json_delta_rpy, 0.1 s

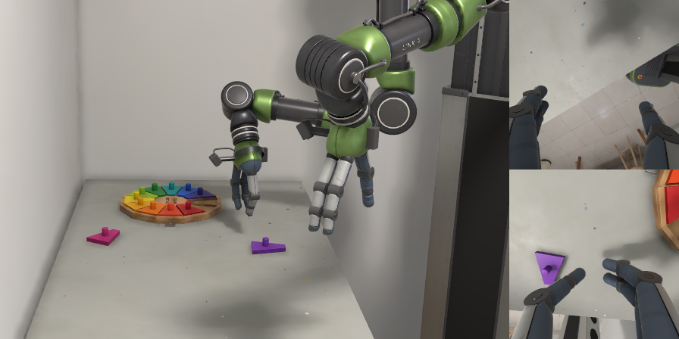R 257 -438 73, -5 -2 -100, -58 -81 4, 24, tips 0 -21 146, 12 20 147, -12 20 147. L 682 29 276, 0 0 -100, -100 0 0, 126, tips 0 75 145, 12 -74 147, -12 -74 147. Base. Camera 1763 577 680, -80 -53 -28, -56 83 3

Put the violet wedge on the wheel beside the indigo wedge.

{"right": {"position": {"x": 8.8, "y": 16.9, "z": -4.1}, "rotation": {"roll": 0.2, "pitch": -0.4, "yaw": 3.9}}}
